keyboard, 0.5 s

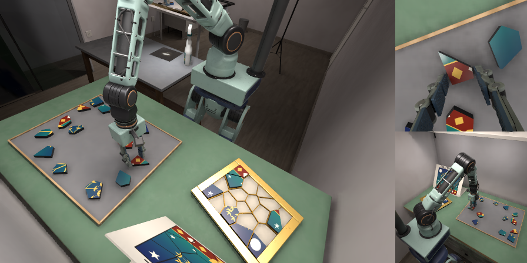R -176 590 421, 0 100 0, -61 0 -79, 49. Base. Camera 628, 8 71 70, 99 -11 0

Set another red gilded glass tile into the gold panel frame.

> f1 x12
